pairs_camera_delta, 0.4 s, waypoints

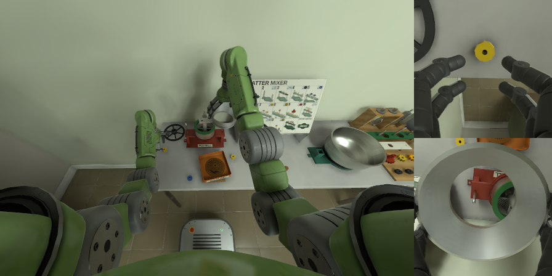R 86 -126 689, -2 57 82, -99 12 -11, 126, tips 19 -79 143, 18 78 144, -18 77 144, -18 -78 143. L -300 48 879, 0 57 82, 2 82 -57, 43, tips 19 30 147, 18 -29 147, -18 -30 147, -18 30 147. Base. Head 0 55. Camera 809, 0 -58 -82

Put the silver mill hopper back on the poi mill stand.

R: position x=-77 y=-52 z=-11 rotation rx=-0.6 ry=+4.2 rz=+4.4 grip=-1 thumb thumb_x=+0 thumb_y=+24 thumb_z=+7 index index_x=+0 index_y=-36 index_z=+8 middle middle_x=+0 middle_y=-32 middle_z=+8 ring ring_x=+0 ring_y=+36 ring_z=+8 | L: position x=+0 y=+0 z=+0 rotation rx=+0.0 ry=+0.0 rz=+0.0 grip=+1 thumb thumb_x=+0 thumb_y=+0 thumb_z=+0 index index_x=+0 index_y=+1 index_z=+0 middle middle_x=+0 middle_y=+0 middle_z=+0 ring ring_x=+0 ring_y=+0 ring_z=+0 | base forward=+0 left=+0 turn_left=+0.0 | head pan=+0.1 tilt=+0.0
